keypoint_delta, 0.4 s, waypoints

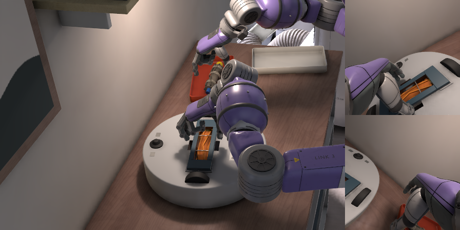R 18 908 1432, 0 100 0, -99 0 17, 53, tips 15 0 124, 15 93 125, 6 43 74, -10 40 66. L -21 952 1199, 0 100 1, 99 0 -17, 71, tips 15 -3 124, 24 -89 126, 6 -89 126, -11 -42 59. Base. Camera 1064, -6 59 80, 99 11 0

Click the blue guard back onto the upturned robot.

R500500500499500500499499500t500500500i500500500m500500500r500500499 L518443497512500496489500503t500505500i500494500m500493500r501502505 B500500500
